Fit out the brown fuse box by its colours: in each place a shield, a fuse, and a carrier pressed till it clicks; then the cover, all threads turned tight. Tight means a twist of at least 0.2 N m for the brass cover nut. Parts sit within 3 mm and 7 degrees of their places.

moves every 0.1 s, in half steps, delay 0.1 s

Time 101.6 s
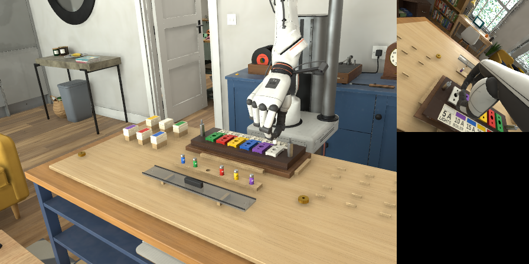C522 R549606488498600498438497421000t524552654i526579657m509564589r486561580l469559573e582502612

R500500502
hold
R500500500
R498508502
R498518502
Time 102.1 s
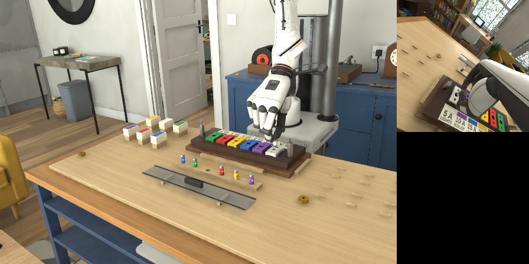C522 R549606488498600497438497421000t524552654i526579657m509564589r486561580l469559573e582502612

R498520502
R500516502
R500510502
hold
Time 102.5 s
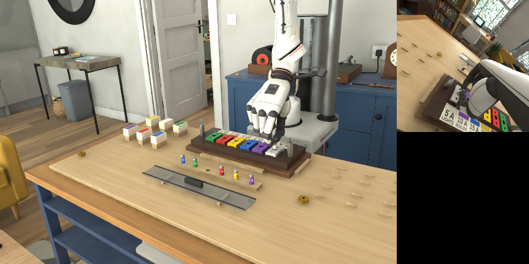C522 R549609487498600497439497421000t524552654i526579657m509564589r486561580l469559573e582502611

hold
R500516502
R500524502
R499530504
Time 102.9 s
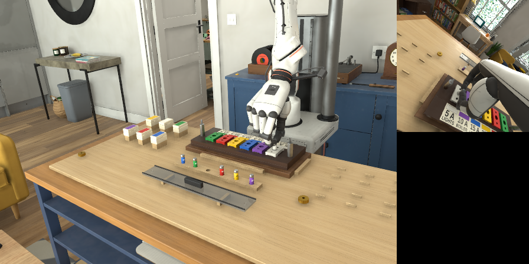C522 R549610487498600497438496421000t524552653i526579657m509564589r486561580l469559573e582502610

R499536504
R499538504
R499536504
hold
